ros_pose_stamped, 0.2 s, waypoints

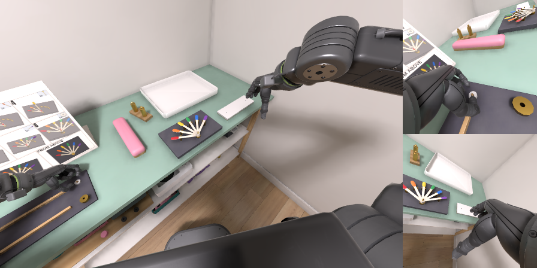R 420 -238 1074, 0 0 -100, 100 0 0, 81, tips 13 -10 103, 18 89 104, 3 90 105, -11 90 102, -24 88 86. L 392 405 842, -8 -33 -94, -97 23 0, 15, tips 14 -20 90, 14 -59 92, 6 -36 62, -8 -34 55, -18 -33 50. Base. Camera 127 -13 1333, 63 -12 -77, -18 -98 0
right_pose: {position: {x: 0.4205, y: -0.2378, z: 1.0742}, orientation: {x: -0.707, y: -0.707, z: 0.001, w: 0.001}}
right_gripper: {position: 0.0806}
right_thumb: {thumb_x: 0.0126, thumb_y: -0.0104, thumb_z: 0.1033}
right_index: {index_x: 0.0177, index_y: 0.0890, index_z: 0.1043}
right_middle: {middle_x: 0.0033, middle_y: 0.0896, middle_z: 0.1053}
right_ring: {ring_x: -0.0105, ring_y: 0.0899, ring_z: 0.1022}
right_little: {little_x: -0.0237, little_y: 0.0878, little_z: 0.0858}
left_pose: {position: {x: 0.3916, y: 0.4049, z: 0.8415}, orientation: {x: 0.610, y: -0.773, z: 0.107, w: 0.138}}
left_gripper: {position: 0.0150}
left_thumb: {thumb_x: 0.0137, thumb_y: -0.0200, thumb_z: 0.0904}
left_index: {index_x: 0.0144, index_y: -0.0588, index_z: 0.0918}
left_middle: {middle_x: 0.0057, middle_y: -0.0363, middle_z: 0.0620}
left_ring: {ring_x: -0.0080, ring_y: -0.0341, ring_z: 0.0551}
left_little: {little_x: -0.0179, little_y: -0.0332, little_z: 0.0503}
base: {forward: 0.0000, left: 0.0000, turn_left: 0.000}

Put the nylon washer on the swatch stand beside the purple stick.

right_pose: {position: {x: 0.4205, y: -0.2385, z: 1.0742}, orientation: {x: -0.707, y: -0.707, z: 0.000, w: 0.000}}
left_pose: {position: {x: 0.3916, y: 0.4049, z: 0.8255}, orientation: {x: 0.613, y: -0.770, z: 0.107, w: 0.138}}
left_gripper: {position: 0.0155}
left_thumb: {thumb_x: 0.0136, thumb_y: -0.0200, thumb_z: 0.0904}
left_middle: {middle_x: 0.0057, middle_y: -0.0365, middle_z: 0.0614}
left_ring: {ring_x: -0.0081, ring_y: -0.0341, ring_z: 0.0548}
left_little: {little_x: -0.0178, little_y: -0.0336, little_z: 0.0496}
base: {forward: -0.0001, left: 0.0000, turn_left: 0.000}
